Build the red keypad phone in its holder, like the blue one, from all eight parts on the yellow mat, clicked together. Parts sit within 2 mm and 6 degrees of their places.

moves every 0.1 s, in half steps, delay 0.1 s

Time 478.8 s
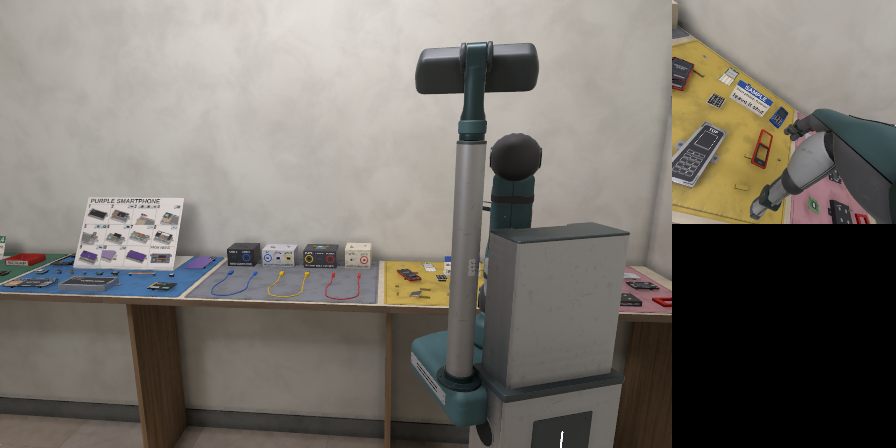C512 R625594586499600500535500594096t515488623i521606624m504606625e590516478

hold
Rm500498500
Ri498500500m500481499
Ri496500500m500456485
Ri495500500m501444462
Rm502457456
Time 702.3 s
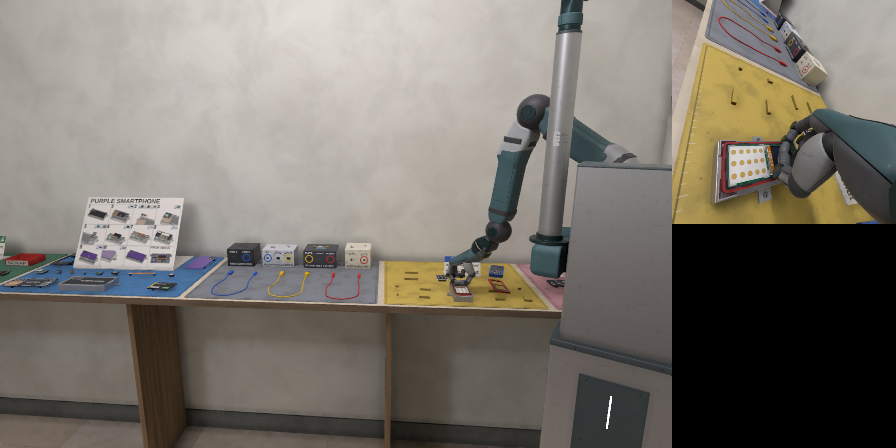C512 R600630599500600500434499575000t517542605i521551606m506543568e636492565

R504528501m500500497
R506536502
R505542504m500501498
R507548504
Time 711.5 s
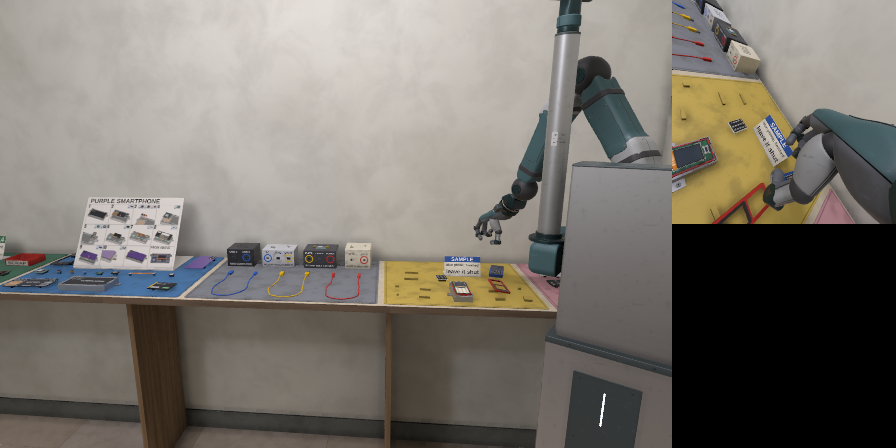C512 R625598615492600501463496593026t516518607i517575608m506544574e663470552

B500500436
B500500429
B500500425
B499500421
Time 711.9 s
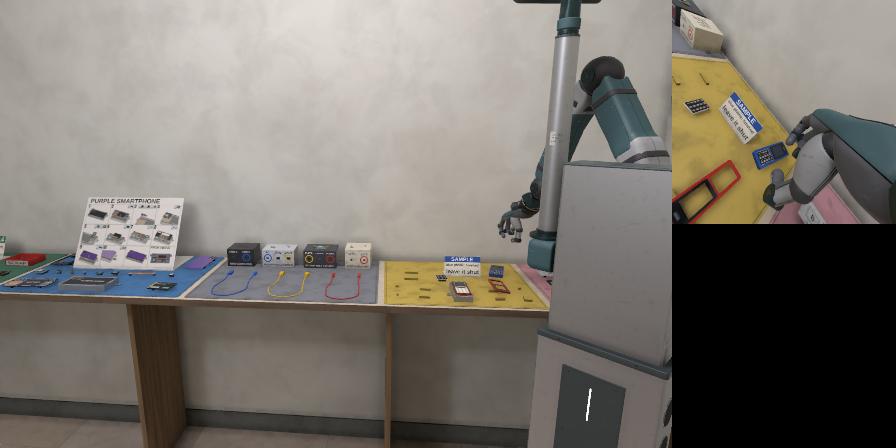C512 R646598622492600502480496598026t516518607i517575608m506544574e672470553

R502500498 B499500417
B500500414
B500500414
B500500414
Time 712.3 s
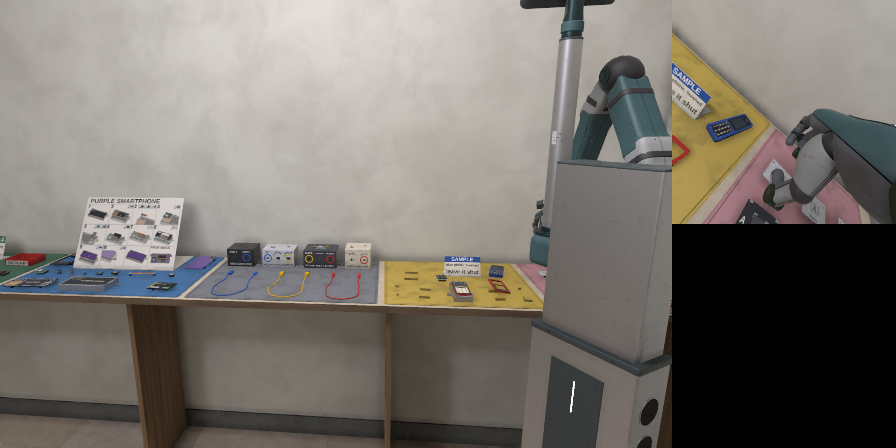C512 R679598625493600504506496600026t516518607i517575608m506544574e684470551

B500500415
B500500418
B500500422
B500500427
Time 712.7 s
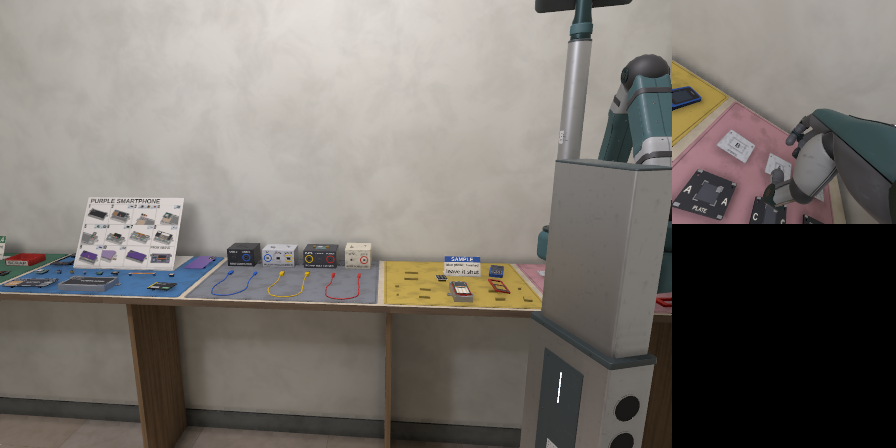C512 R705598620494600505527496596026t516518607i517575608m506544574e695470547

B500500432
R500500500 B499500439
B500500447
B500500455
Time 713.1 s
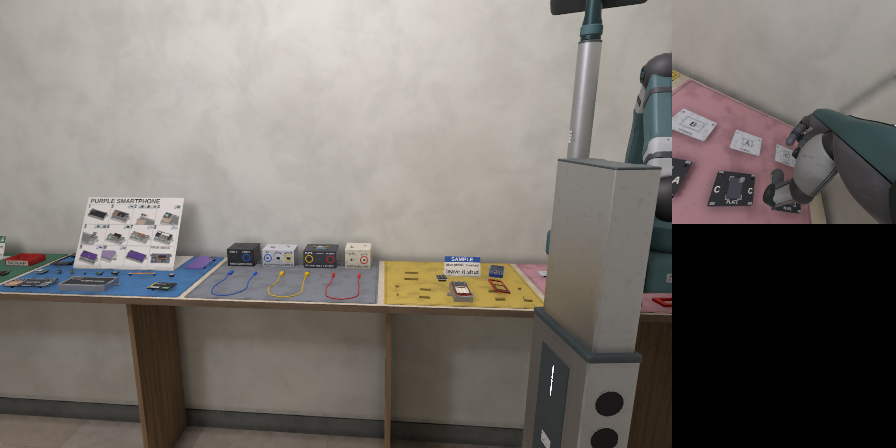C512 R729599611495600507547496588026t516518607i517575608m506544574e704470542

B500500464
R500500500 B500500474
B500500484
R498498501 B500500493
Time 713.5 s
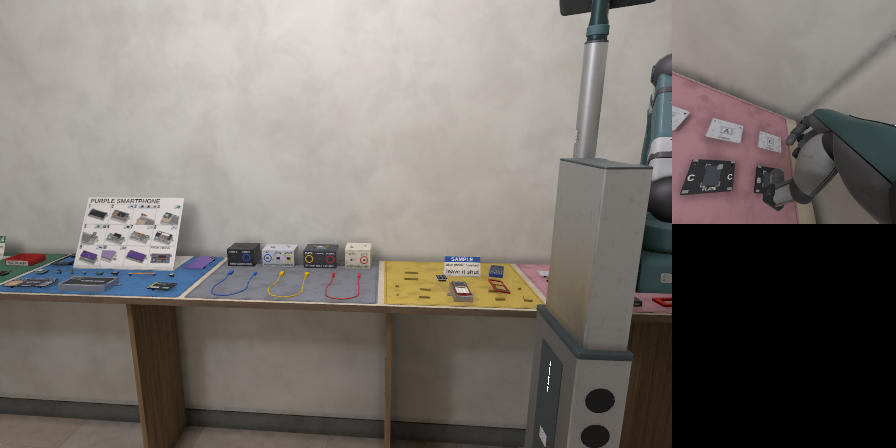C512 R739599605496600507556496583026t516518607i517575608m506544574e708470538

B497500498
B493500500
B487500501
B481500501
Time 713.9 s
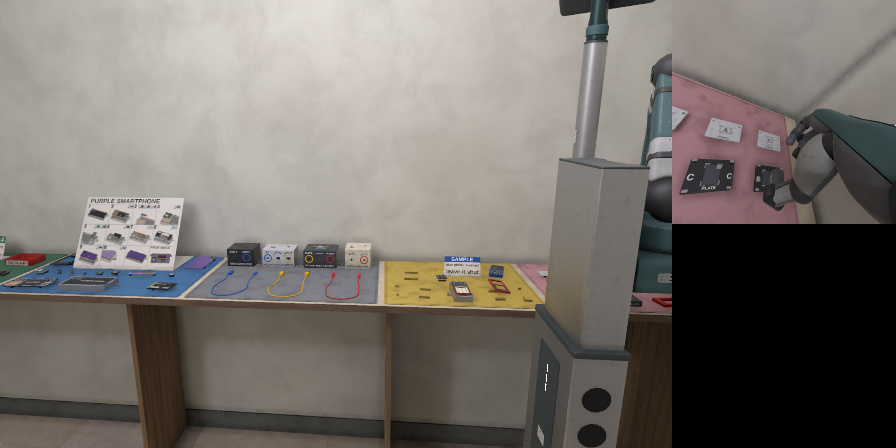C512 R739598605496600507556496583026t516518607i517575608m506544574e707470538

B475500501
B469500500
B465500500
B460500500
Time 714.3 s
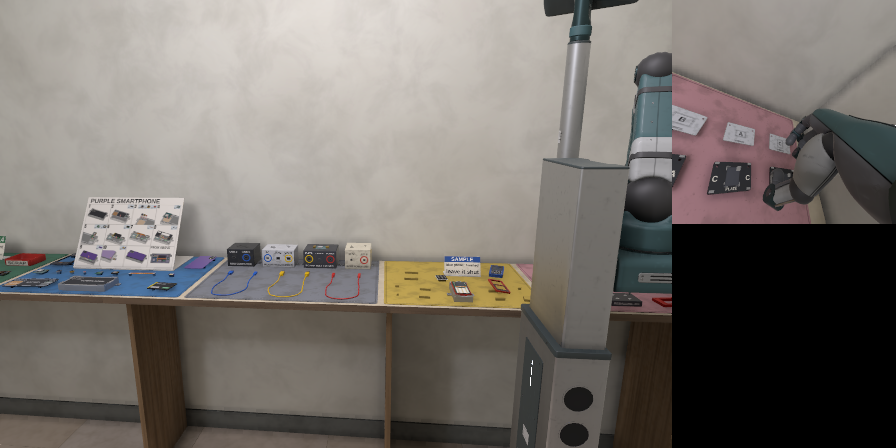C512 R728598606496600507556496583026t516518607i517575608m506544574e698470539

B455500501
B450500501
R497500500 B446500501
B442500501
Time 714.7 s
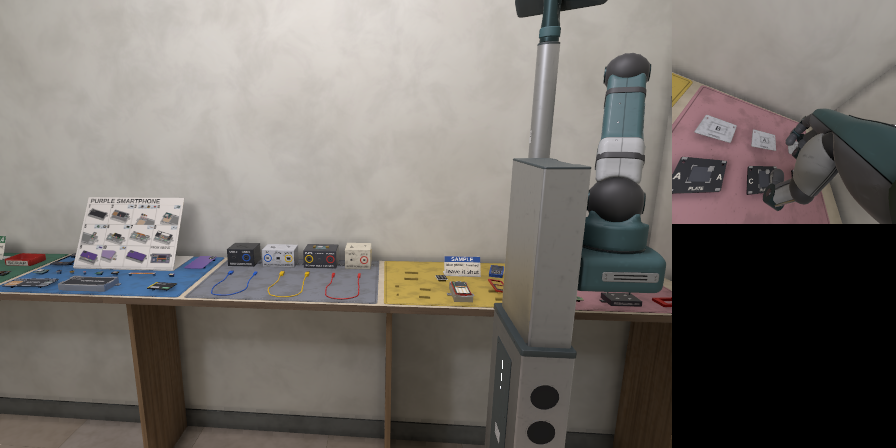C512 R711598608496600507556496583026t516518607i517575608m506544574e680470541

B438500501
B435500501
B432500501
B429500501
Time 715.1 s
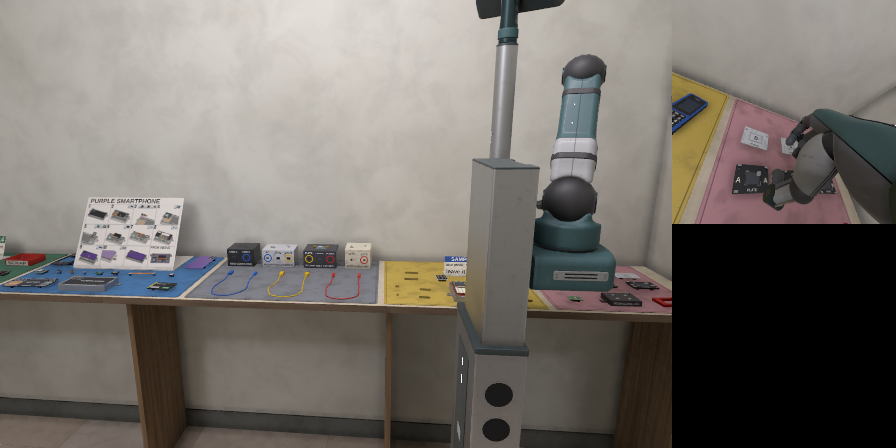C512 R683598611496600507556496583026t516518607i517575608m506544574e655470544

B427500500
B425500500
B423500501
B422500501
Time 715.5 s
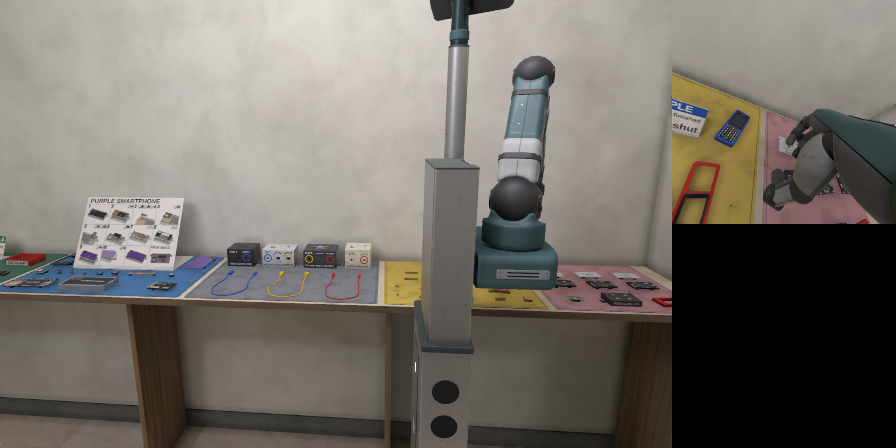C512 R656598614496600507556496583026t516518607i517575608m506544574e625470547

B422500501
B421500501
B421500501
B422500501
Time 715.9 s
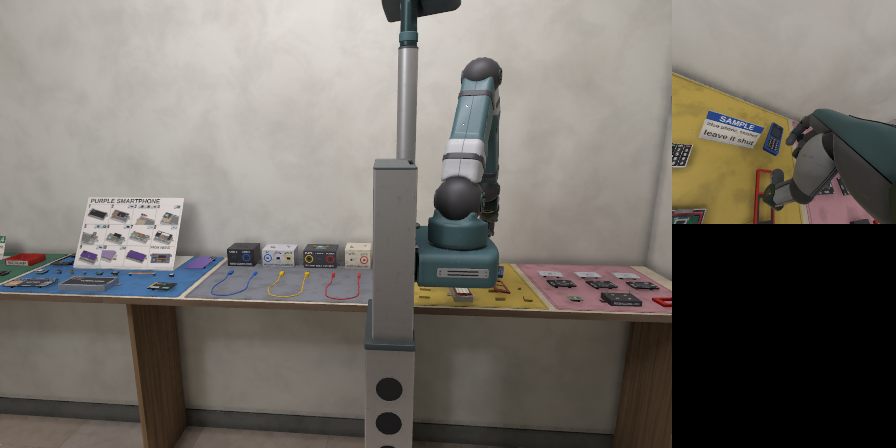C512 R624598617496600507555496583026t516518607i517575608m506544574e593470550

B423500501
B424500501
B426500501
B428500501
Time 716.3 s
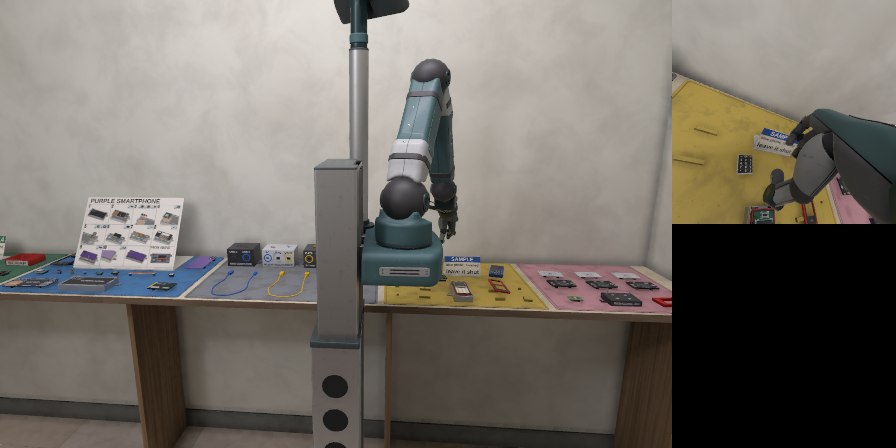C512 R588598621496600507555496583026t516518607i517575608m506544574e561470554

B431500501
B433500501
B436500501
B440500501
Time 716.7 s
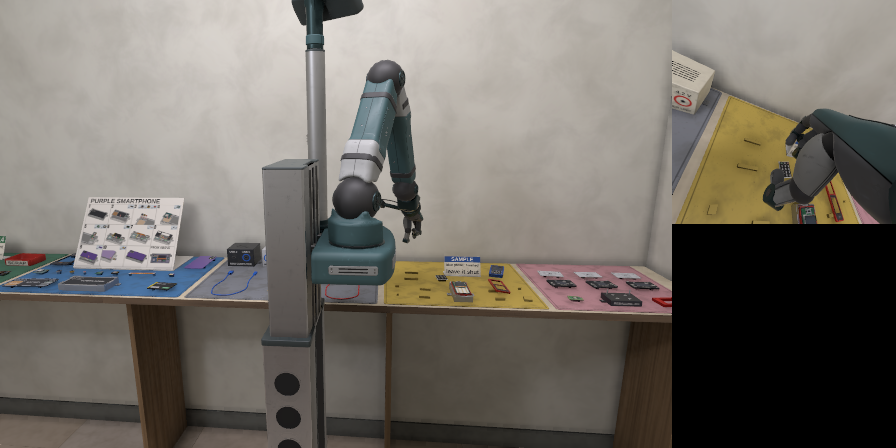C512 R560598624496600507555496583026t516518607i517575608m506544574e532470557

B445500500
B449500500
B453500500
B457500501
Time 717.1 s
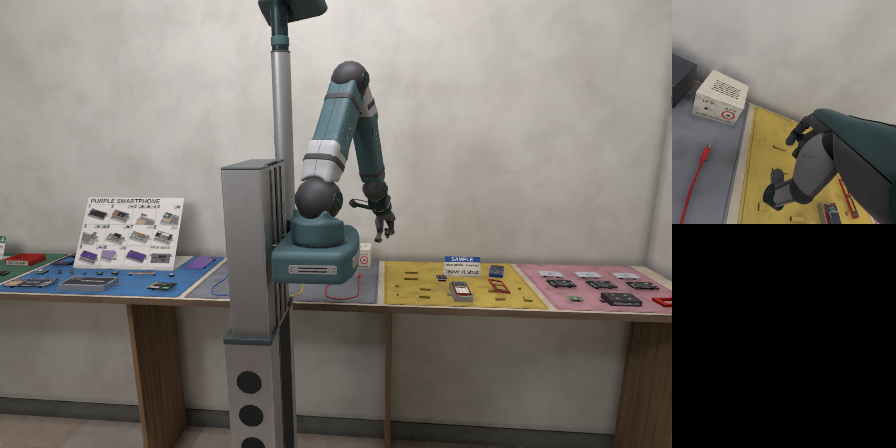C512 R540598626496600507555496584026t516518607i517575608m506544574e509470559

B463500501
B468500501
B473500500
B478500500
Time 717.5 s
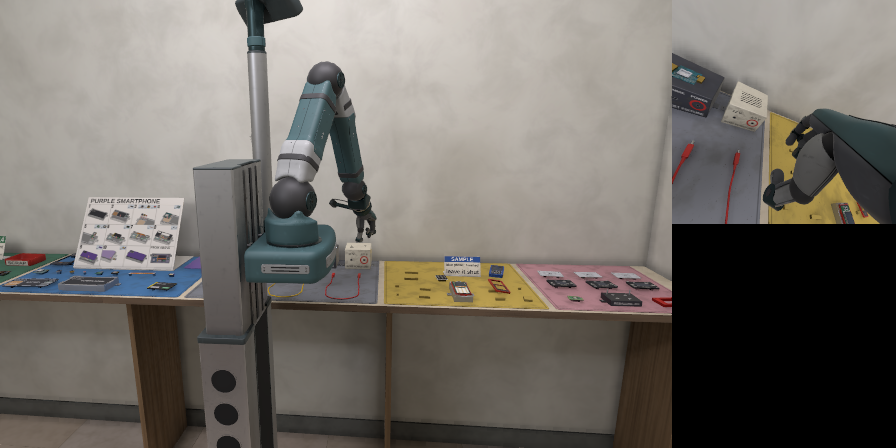C512 R522598628496600507555496584026t516518607i517575608m506544574e493470560

B484500500
B490500500
hold
hold
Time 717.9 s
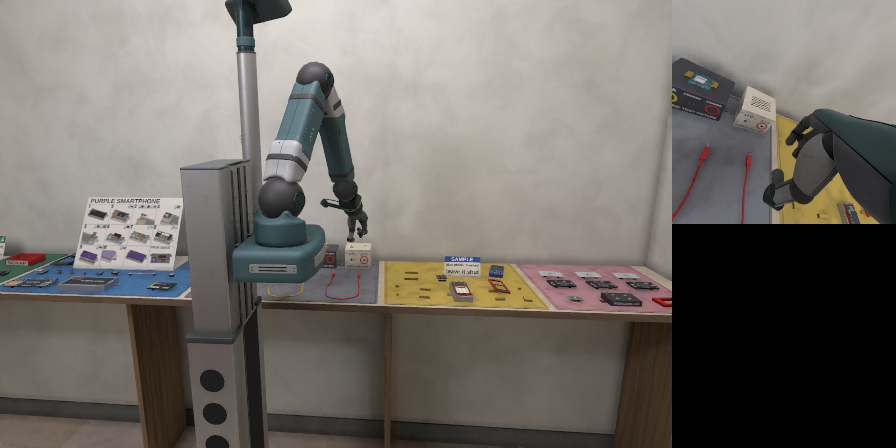C512 R516598628496600507555496584026t516518607i517575608m506544574e486470561

hold
R517506501503506503500
R534512505505514503500
R555522505508522506500
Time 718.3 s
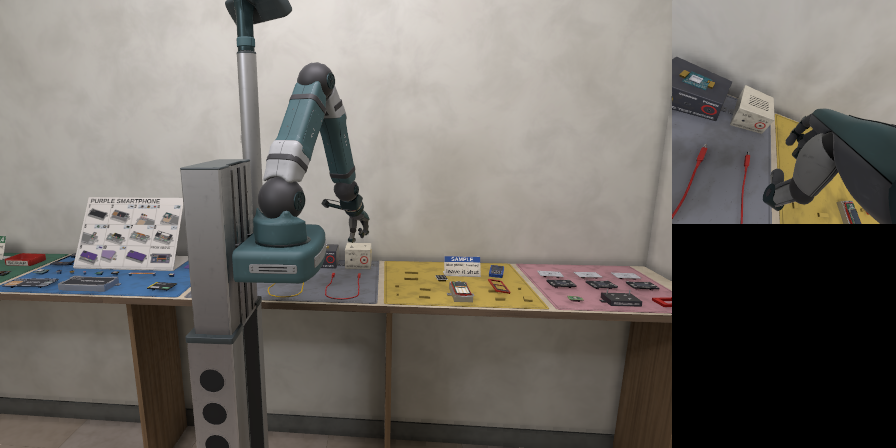C512 R518599629495600508557496582026t516518607i517575608m506544574e486470562

R569526506511528509500
R579530503511532509500
R585530500513534509500
R588532498515534508500
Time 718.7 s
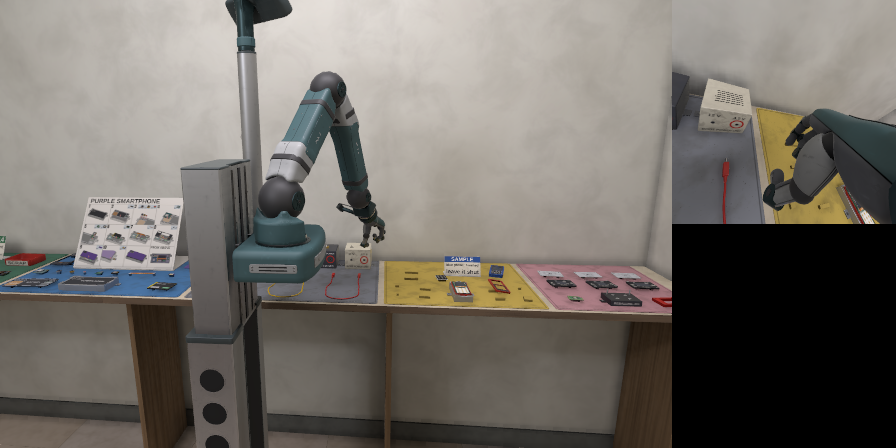C512 R532605630492598516573495568026t516518607i517575608m506544574e494476566

R590532494515534508500
R590532488515534508500
R590530485515534508500
R592532481514532507500
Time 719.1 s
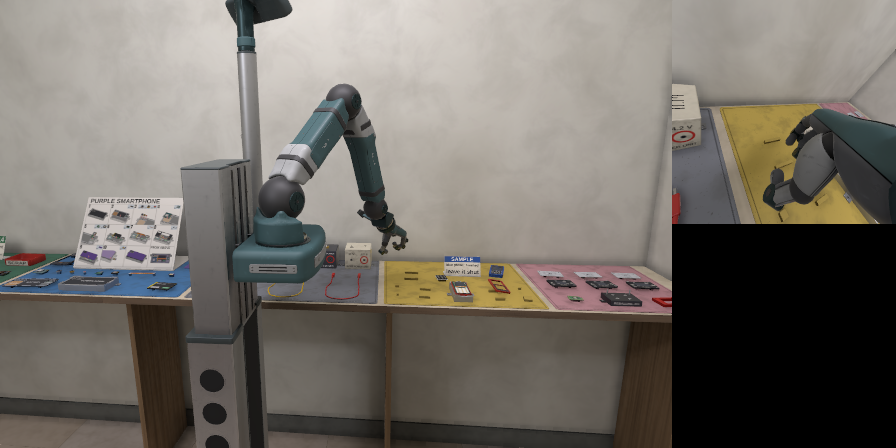C512 R550611630491595529588494548026t516518607i517575608m506544574e505484569

R594532480514532507500
R592532475517532507500
R593532473517534507500
R589532468515532505500
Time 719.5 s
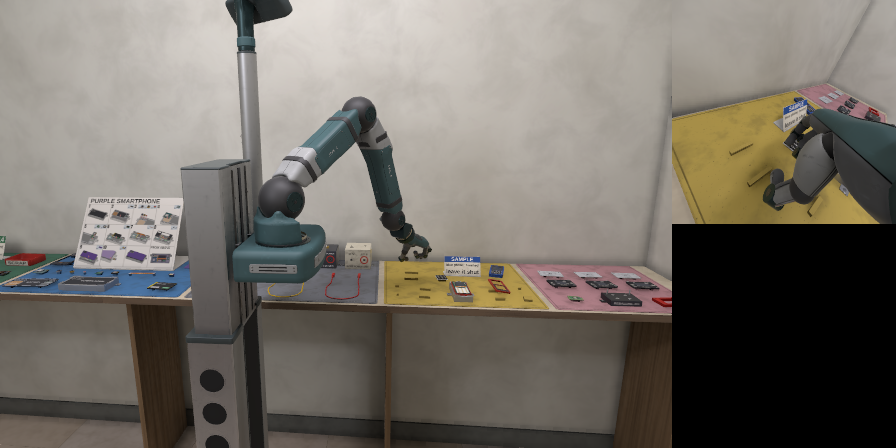C512 R566617628493592539596495529026t516518607i517575608m506544574e515492569

R585530466515528505500
R573524468513524502500
R559520473510520502500
R541514480507514502500
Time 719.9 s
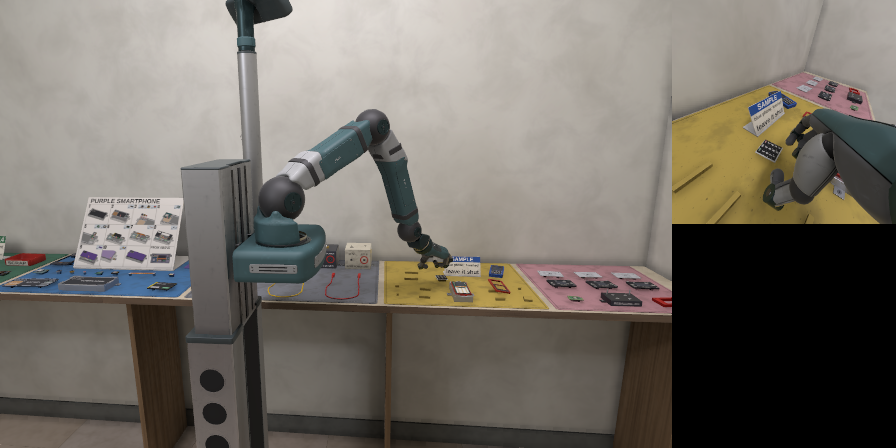C512 R584623622499587550600497507026t516518607i517575608m506544574e524501567

R529510485506510500500
R516504491503506500500
hold
hold
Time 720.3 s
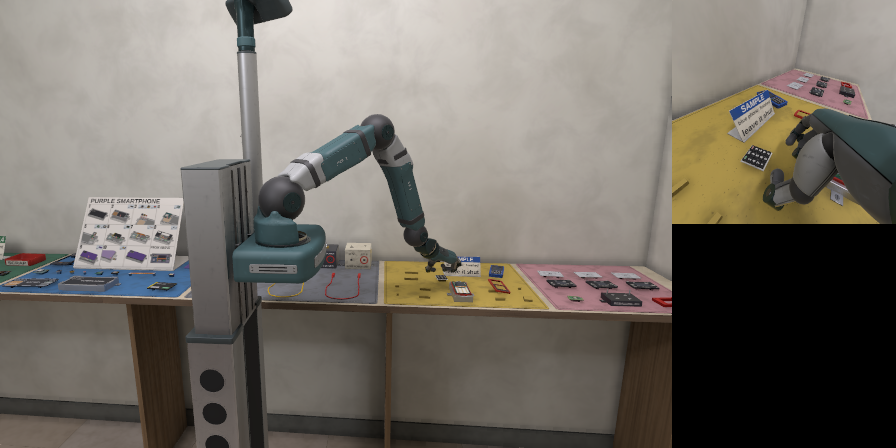C512 R590625620501585553600498500026t516518607i517575608m506544574e527504566

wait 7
R497500500
hold
hold
hold
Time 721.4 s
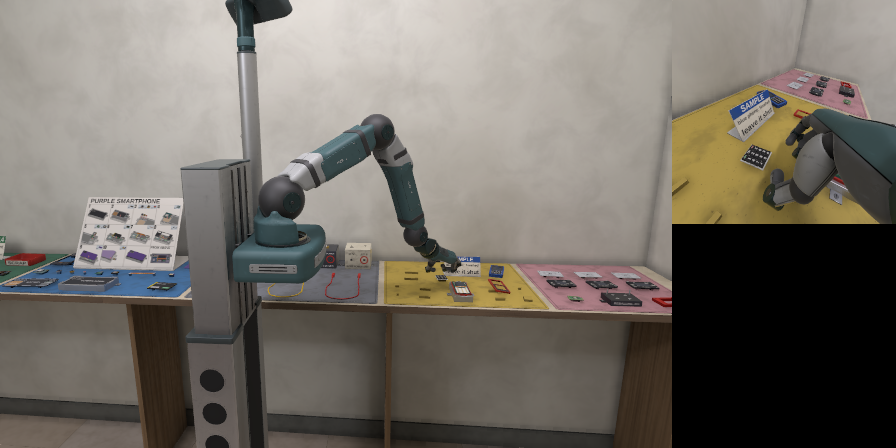C512 R589625619501585553600498500026t516518607i517575608m506544574e527504566

R506510519503500500500
R510520539504498502500
R510528552504498502500
R511528549504498502500
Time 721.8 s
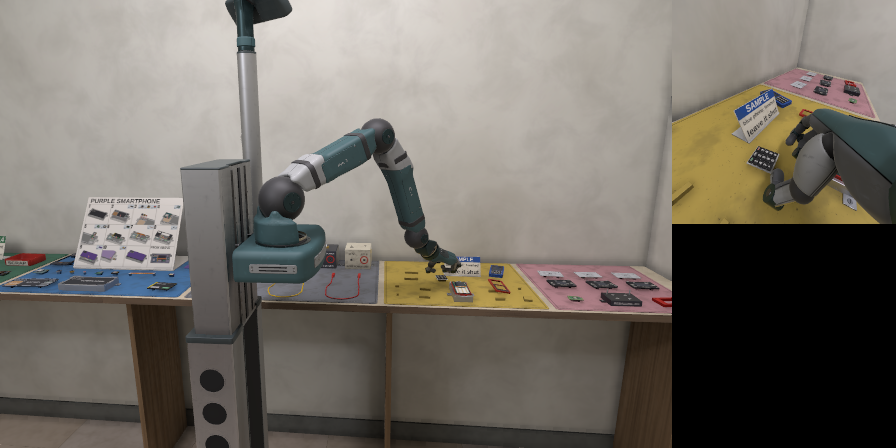C512 R591628625500584554600499501026t516518607i517575608m506544574e528507568

R507528536
R504528523
R502524511
R501518504500500500500
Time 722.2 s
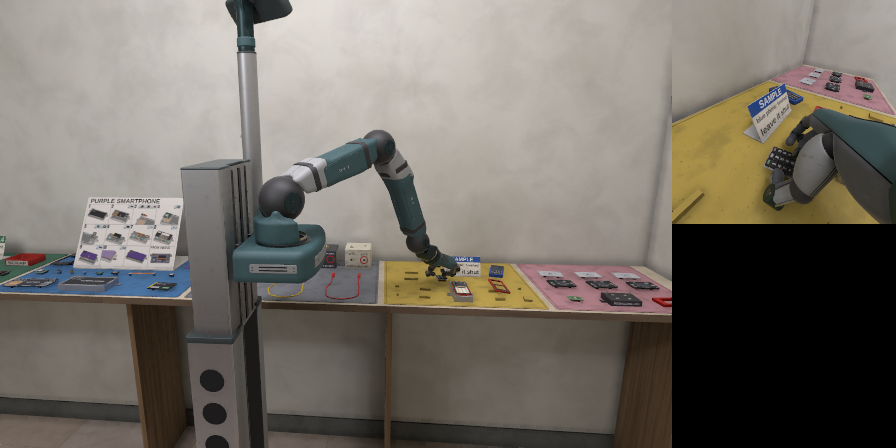C512 R592633631499583556600500502026t516518607i517575608m506544574e529515572

R500510500
hold
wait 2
Rt501505500i500495500
hold
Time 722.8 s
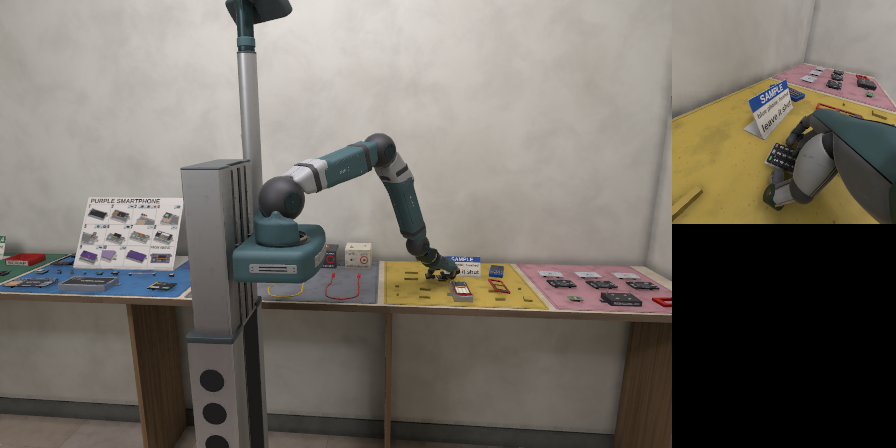C512 R592635632499583556600500502026t516518607i517575608m506544574e530517572

Ri500495500
Ri501495500
Ri501495500
Rt499497499i500499499
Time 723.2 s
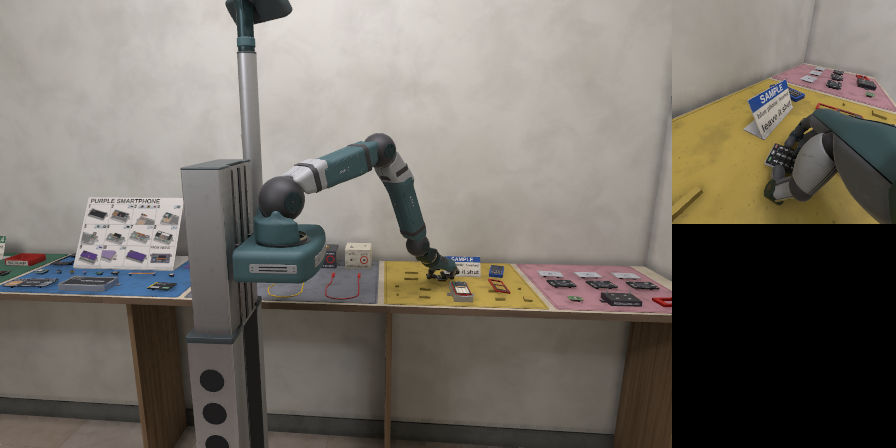C512 R592635632499583556600500502019t517523607i517570608m506544574e530517572

R500500500t500500499i500498498m500500498
Rt500502499i500498498m500500497
Rt501503499i501496499m500500497
Rt500502500i500497500m500500497
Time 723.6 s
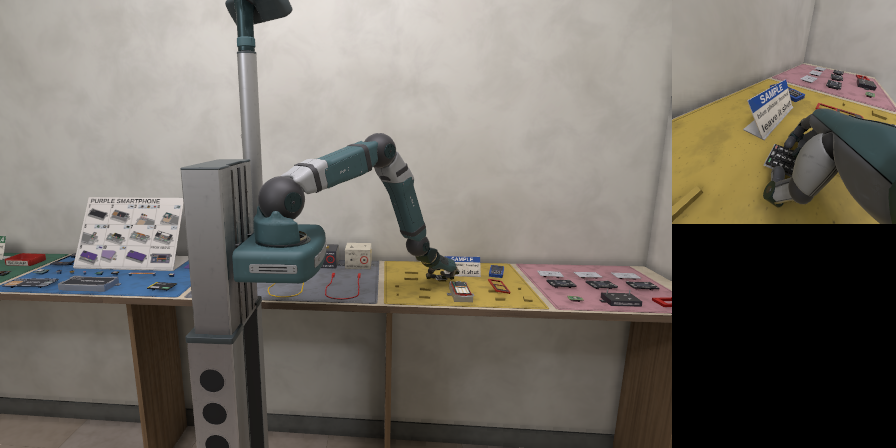C512 R592635632499583556600500502020t516521606i517569607m506544573e530517572

Rm500500497
Rm500500497
hold
R500494500
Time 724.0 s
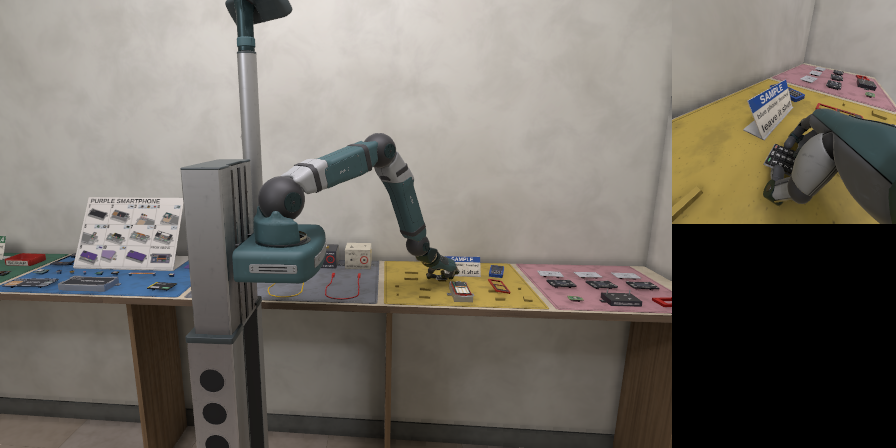C512 R592635632499583556600500502019t517522607i517569608m506544569e530517572

R500486500
R500474497
R502462496
R505458485499502498500
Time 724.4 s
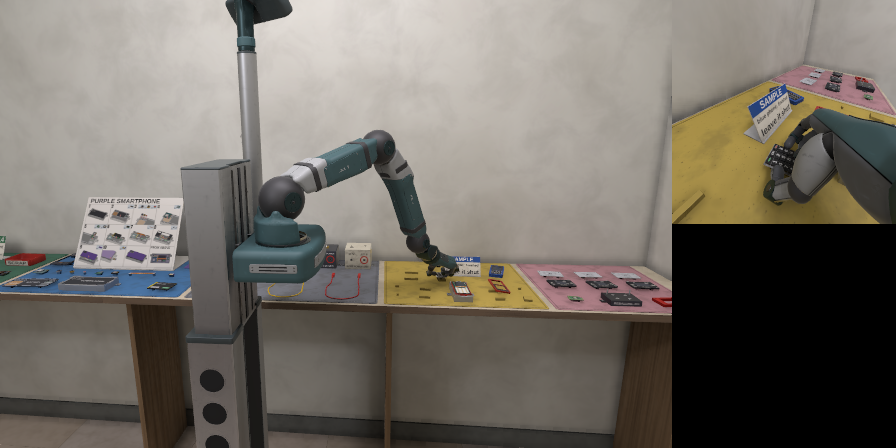C512 R592632631499583556600500502019t517522607i517569608m506544568e529515572

R511460467497502500500
R517466446494504500500
R521474429492506499500
R521480418490506498500
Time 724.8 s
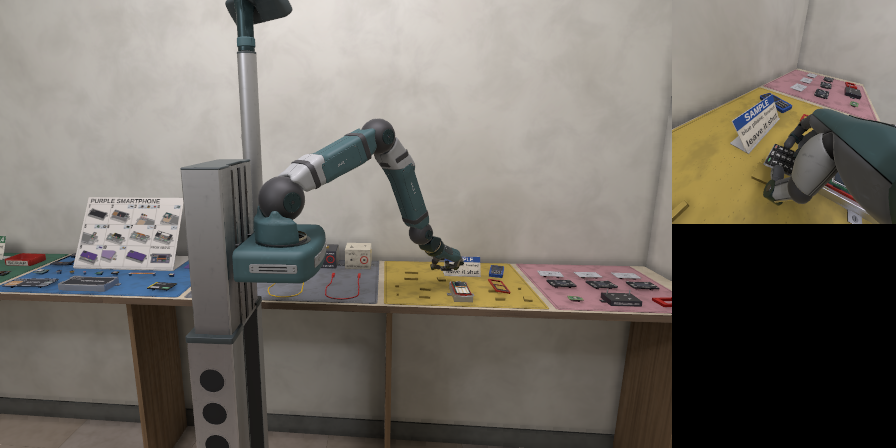C512 R594625625500584554600499500019t517522607i517569608m506544568e528507567

R522484407489508499500
R522484397489508499500
R519484391489508499500
R515488392489508499500
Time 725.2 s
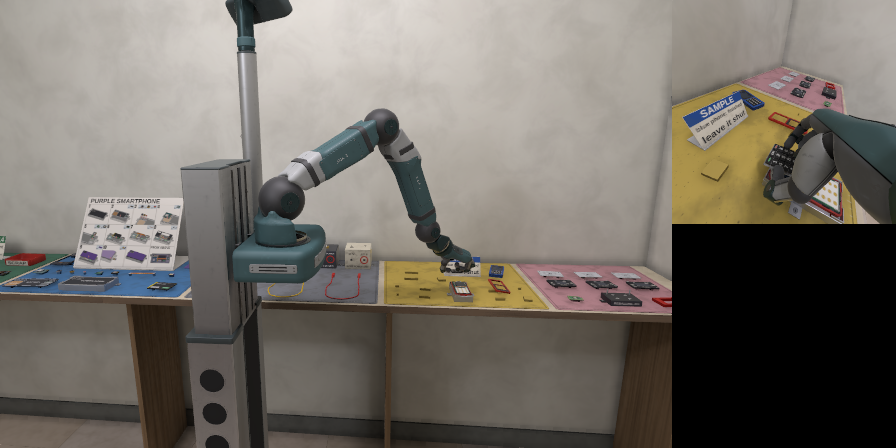C512 R599621604504588547600498495019t517522607i517569608m506544568e530501559

R512494395487508501500
R507502404489506502500
R504510419490506501500
R501516441493504501500
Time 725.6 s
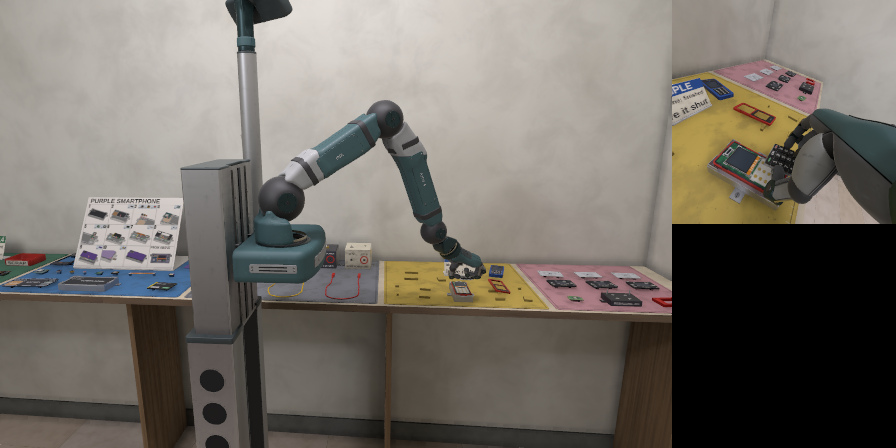C512 R601620585506591540599498490019t517522607i517569608m506544568e531496549

R502516459
R499512474497502500500
R499506487
hold
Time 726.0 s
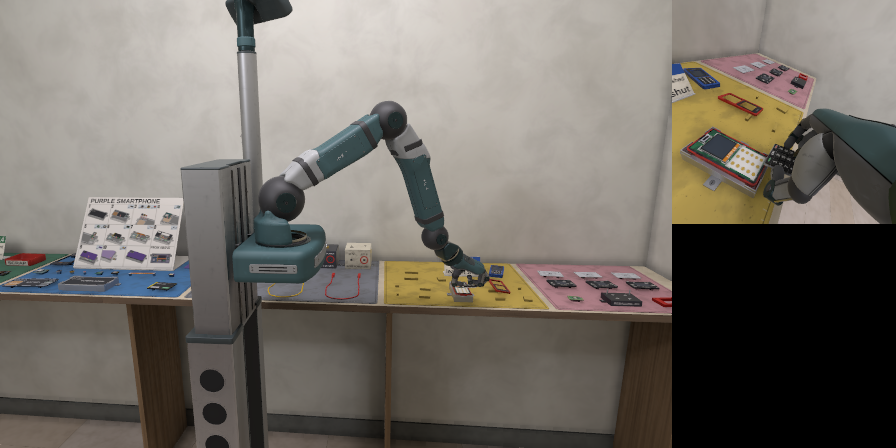C512 R601623576507593537599498488019t517522607i517569608m506544568e533496545

hold
hold
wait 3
R499506517501500502500
R498510534504498502500
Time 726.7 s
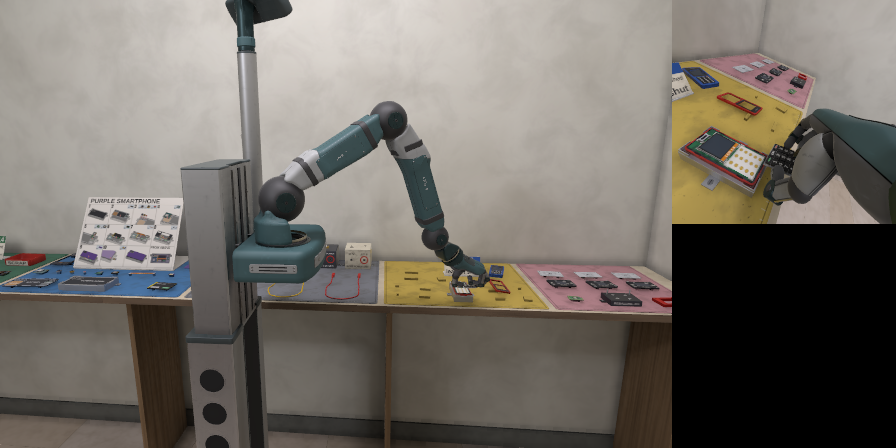C512 R601623576507593537599497488019t517522607i517569608m506544568e533497545

R494514542504498502500
R494514542504498502500
R493512538504498502500
R495512531504498502500
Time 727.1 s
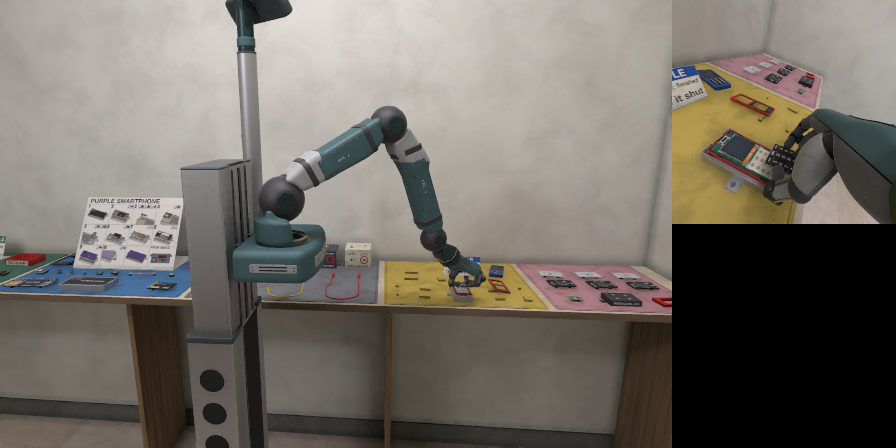C512 R600626584505592540599499489019t517522607i517569608m506544568e533499549

R496516520
R498518510
R500516503
R498512501
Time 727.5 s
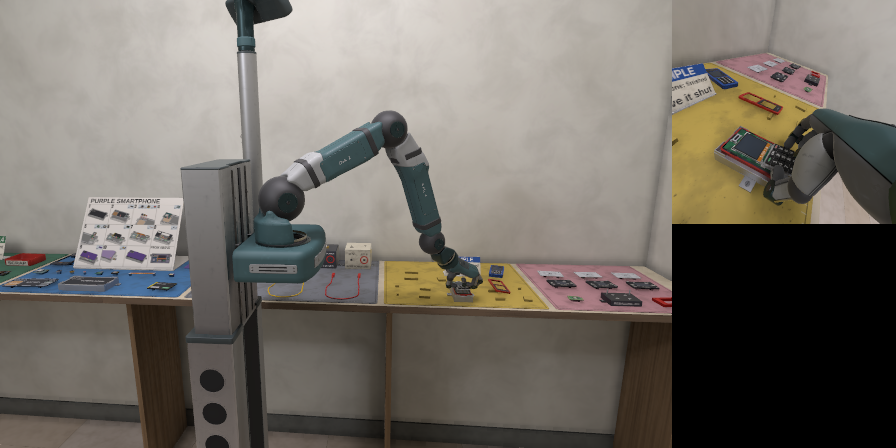C512 R599629588504591541600500490019t517522607i517569608m506544568e534502552

R500508500
hold
R501502502
hold
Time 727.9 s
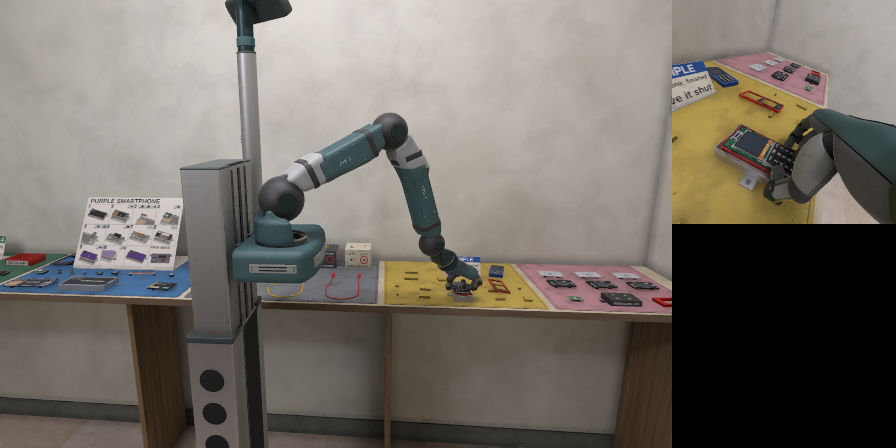C512 R599630588504591541600500490019t517522607i517569608m506544568e535504552

Rt498501499i501496498
R498502501t498502499i501495498m500500499
R499502498m500500498
R499502496m500500497
Rm500501498
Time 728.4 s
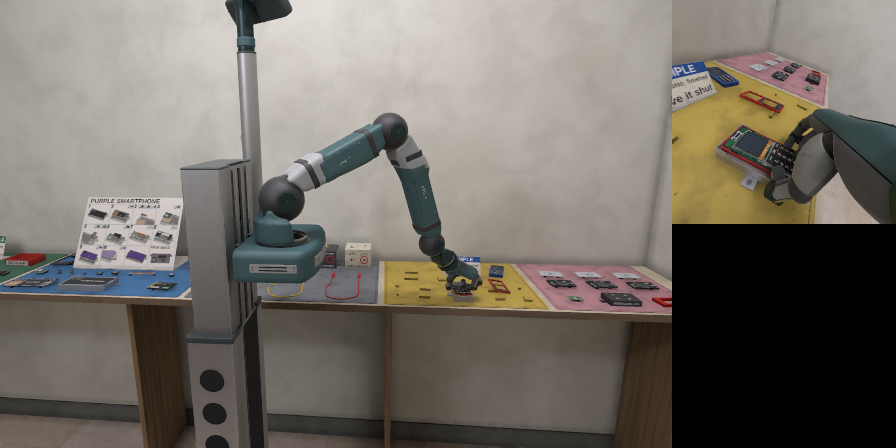C512 R599630588504591541600500490019t516522607i517569608m506544567e535504552

R500502497m500501498
R502502499
R500502500
hold
hold
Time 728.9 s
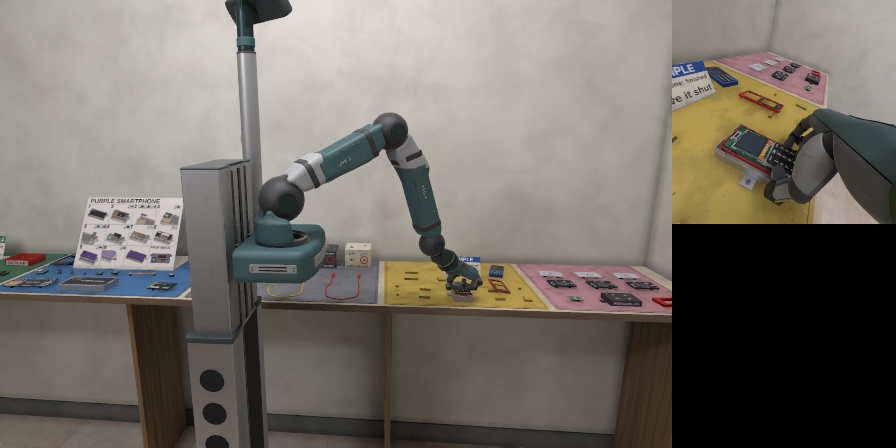C512 R599630588504591541599500490020t516522607i517569608m506545565e535503552

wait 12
R500500500
R500498500
R500498500503502500500
Rt500501499i501496499
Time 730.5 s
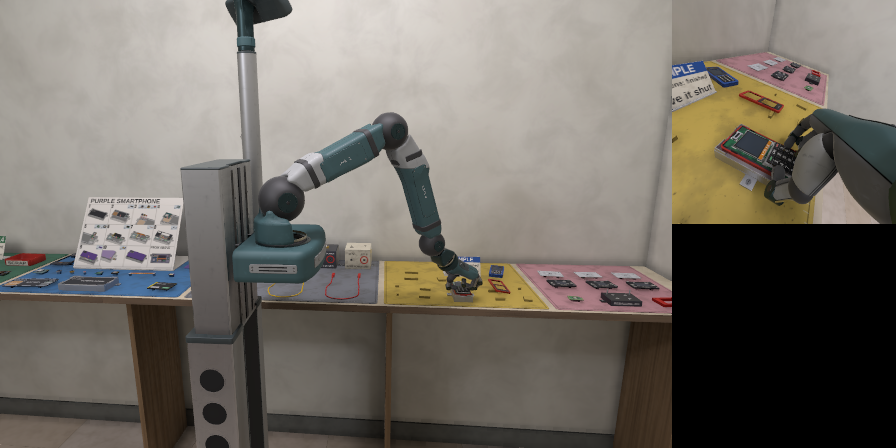C512 R599630588504591541600500490020t516522607i517569608m506545565e535503552

R500500500m500499502
R498502501
R498504501m500499503
hold
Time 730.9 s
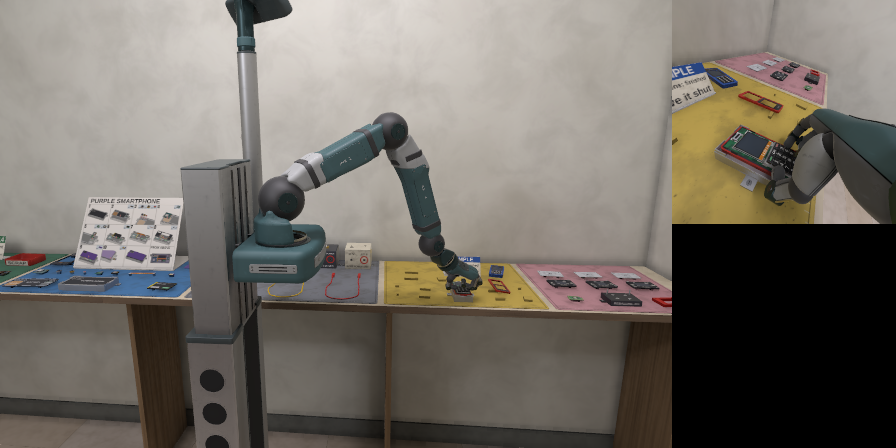C512 R599630588504591542599500489019t516522607i518569608m506544566e535503552

R501502502
hold
hold
R500502500
